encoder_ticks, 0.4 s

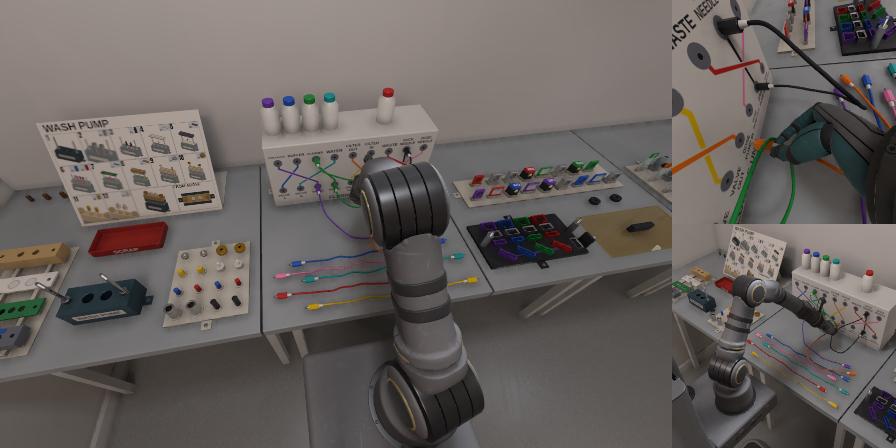R joints -14 31 -16 108 118 -19 4, 592 -67 81, 78 17 -61, -15 -88 -44, 0, tips 12 32 105, 13 48 105, 5 37 57. Torso joints 568. Base. Head -10 51. Camera 15 146 675, 62 -11 -78, -17 -98 0
1890,2399,1864,3272,3393,1835,2093,0,12,32,105,13,48,105,5,37,57,568,0,0,2048,1934,2628

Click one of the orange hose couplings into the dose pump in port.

1913,2429,1884,3235,3429,1838,2098,0,13,37,103,14,44,104,5,37,56,568,0,0,2048,1934,2627
